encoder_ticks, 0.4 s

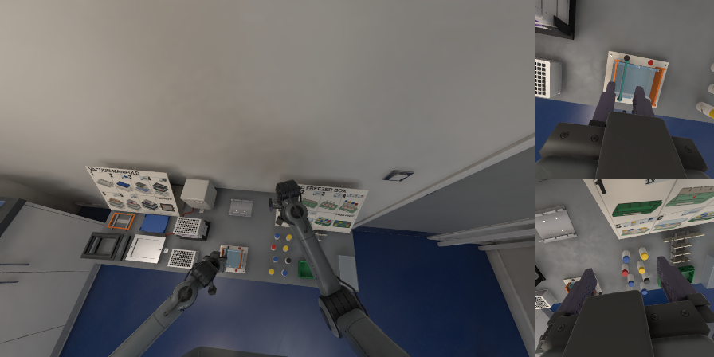R joints 12 -5 -28 86 7 -99 21, 462 -39 264, 0 0 -100, 0 -100 0, 94. L joints -32 28 -25 109 4 -54 34, 243 226 135, 29 0 -96, 0 -100 0, 29. Torso joints 786. Base. Camera 222 6 1039, 44 4 -89, 9 -100 0
2188,1988,1734,3023,2128,920,2288,94,1689,2372,1761,3289,2088,1428,2439,29,786,0,0,2048

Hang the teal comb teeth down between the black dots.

2189,1988,1734,3023,2128,920,2288,94,1676,2379,1772,3325,2081,1405,2443,91,786,0,0,2048
